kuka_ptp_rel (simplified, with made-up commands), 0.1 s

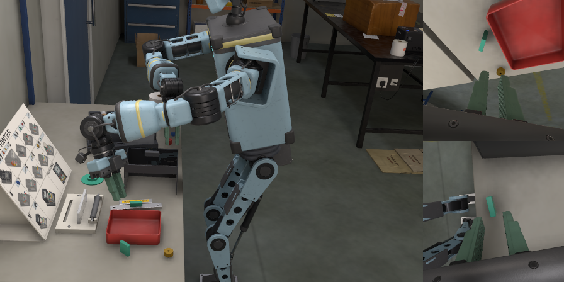R joints 92 0 -100 108 72 -70 10, 268 128 96, -4 25 -97, 98 18 1, 27. L joints 111 66 -112 70 82 -98 -33, 417 623 163, -35 30 -89, -60 -80 -3, 15. Torso joints 489. Base. Camera 283 1873 959, -9 -89 -44, -100 6 7

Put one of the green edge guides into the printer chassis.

R: PTP_REL {A1 0.00, A2 0.00, A3 0.00, A4 0.04, A5 -0.03, A6 -0.01, A7 0.05}
L: PTP_REL {A1 -3.02, A2 -1.88, A3 -0.08, A4 -4.69, A5 0.34, A6 2.27, A7 -3.28}
